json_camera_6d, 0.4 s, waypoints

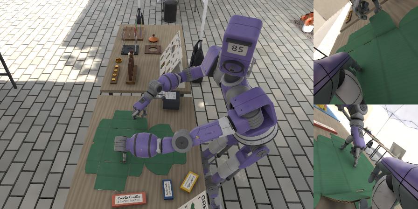R -112 86 1463, -23 84 48, -67 22 -71, 25, tips 18 20 105, 16 77 107, 6 44 74, -10 40 66. L -185 264 1341, -3 75 66, 25 65 -72, 74, tips 7 13 122, 12 -109 121, 6 -44 74, -10 -40 66. Base. Camera 1108, 1 -74 -67
{"right": {"position": [-0.112, 0.086, 1.463], "rotation": [0.704, 0.489, -0.515, -0.671, 0.222, -0.707], "gripper": 0.025, "thumb": [0.018, 0.020, 0.105], "index": [0.016, 0.077, 0.107], "middle": [0.006, 0.044, 0.074], "ring": [-0.010, 0.040, 0.066]}, "left": {"position": [-0.185, 0.264, 1.341], "rotation": [0.967, -0.146, 0.209, 0.253, 0.650, -0.717], "gripper": 0.074, "thumb": [0.007, 0.013, 0.122], "index": [0.012, -0.109, 0.121], "middle": [0.006, -0.044, 0.074], "ring": [-0.010, -0.040, 0.066]}, "base": [0.000, 0.000, 0.000]}

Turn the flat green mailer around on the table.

{"right": {"position": [-0.116, 0.127, 1.420], "rotation": [0.727, 0.468, -0.502, -0.651, 0.238, -0.720], "gripper": 0.027, "thumb": [0.019, 0.018, 0.106], "index": [0.016, 0.077, 0.107], "middle": [0.006, 0.044, 0.074], "ring": [-0.010, 0.040, 0.067]}, "left": {"position": [-0.179, 0.275, 1.353], "rotation": [0.968, -0.162, 0.192, 0.251, 0.653, -0.715], "gripper": 0.059, "thumb": [0.025, -0.003, 0.127], "index": [0.019, -0.105, 0.124], "middle": [0.006, -0.044, 0.075], "ring": [-0.010, -0.040, 0.067]}, "base": [0.000, 0.000, 0.000]}
